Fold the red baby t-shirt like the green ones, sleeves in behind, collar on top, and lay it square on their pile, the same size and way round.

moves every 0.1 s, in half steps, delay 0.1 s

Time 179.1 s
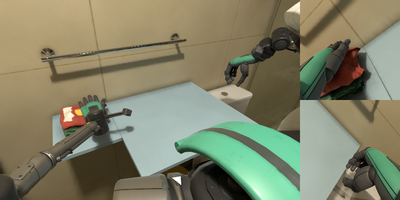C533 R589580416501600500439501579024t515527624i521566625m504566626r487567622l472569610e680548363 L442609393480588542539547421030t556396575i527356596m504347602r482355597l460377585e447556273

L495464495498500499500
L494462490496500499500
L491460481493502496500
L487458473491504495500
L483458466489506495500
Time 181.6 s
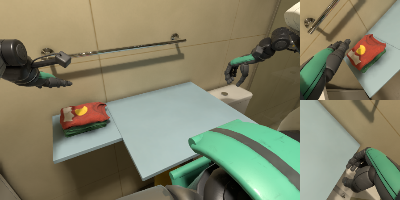C533 R589580416501600500439501579024t515527624i521566625m504566626r487567622l472569610e680548363 L426571358501600500521500402030t556396575i527356596m504347602r482355597l460377585e449546256

hold
Rt500496500i500504500m500504500r500504500l500504500 L501498498
Rt500497500m500503500r500503500l500503500 L503496497
Rt500493500i500508500m500507500r500507500l500507500 L507494491
Rt500498500i500502500m500502500r500502500l500502500 L510492488
Rt500493500i500506500m500507499r500507500l500507500 L511490484
Rt500497500i500502500m500502499r500502500l500502500 L513488483
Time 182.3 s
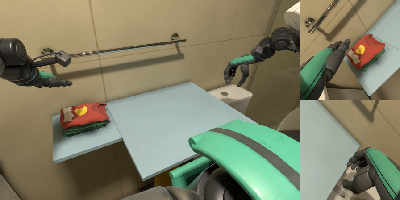C533 R589580416501600500439501579035t515522624i521572625m504572626r487573622l472574610e680548363 L427570356501600500521500402030t556396575i527356596m504347602r482355597l460377585e450547254

Rt500492500i500507500m500507500r500507500l500507500 L516488480
Rt500498500i500502500m500502500r500502500l500502500 L517486478
Rt500493500i500507500m500507500r500507500l500507499 L517486476
Rt500498500i500502500m500502500r500502500l501502499 L518484474
Rt500493500i500507500m500507500r500507500l501507500 L520484474
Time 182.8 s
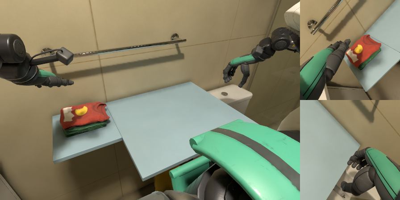C533 R589580416501600500439501579050t515514624i521579625m504580625r487580622l472582609e680548363 L432567350501600500521500402030t556396575i527356596m504347602r482355597l460377585e451548249

Rt500498500i500502500m500502500r500502500l500502500 L519484476
Rt500493500i500507500m500507500r500507500l500506500 L517486476498500501500
Rt500498500i500501500m500501500r500501500l500501500 L517486476
Rt500493500i500506500m500506500r500506500l501503500 L515486477
Rt500498500i500502500m500502500r500501500l501500500 L514488481
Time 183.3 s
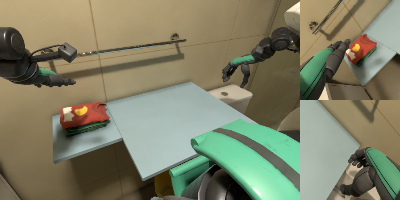C533 R589580416501600500439501579062t515508624i521585625m504586625r487586622l473588610e680548363 L436563344500600499521499402030t556396575i527356596m504347602r482355597l460377585e453549245

Rt500493500i500507500m500507500r500507500l499507497 L513490485
Rt500498500i500502500m500502500r500502500l499504499 L510492486
Rt500493500i500506500m500507500r500507499l499507497 L507494490
Rt500490500i500510500m500510500r500510499l500508497 L506496493
Rt500485499i500514499m500515500r500515500l500512494
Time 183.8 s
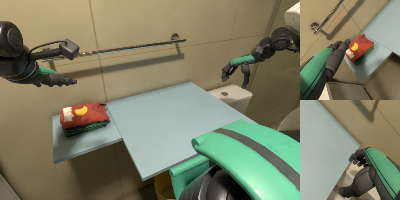C533 R589580416501600500439501579082t515498624i521595626m504595625r487596622l473593608e680548363 L439561340500600499521499402030t556396575i527356596m504347602r482355597l460377585e454549243

hold
Ri500505499l499507496
Rl499506497
Li500501501
Lt510506503i499505506m500502503r500501501
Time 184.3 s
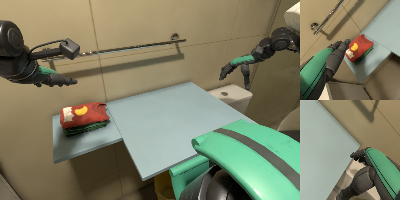C533 R589580416501600500439501579096t515488623i521605624m504606625r487607622l472603603e680548363 L439561340500600499521499402030t556396575i527356597m504347602r482355597l460377585e454549243

Lt522529518i497516516m500513512r501506506l501501502
Lt517558536i496524520m500525518r503516514l503503505
Lt486583546i495531521m500535518r504524518l507510512
Lt440591533m500531513r504529517l510517515
Lt443563515i498514507m500520506l508512510
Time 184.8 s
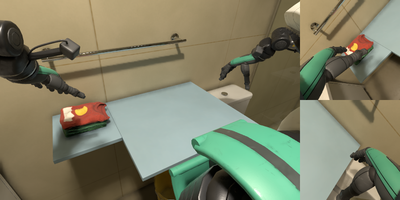C533 R589580416501600500439501579096t515487623i521605624m504606625r487607622l472605602e680548363 L439561340500600499521499402068t567463617i522385620m504378622r485375613l465383593e454549243

Lt466534500m500511502r502514506l505507505
Lt487512497r501506502l502501501
hold
hold
Lt498500500
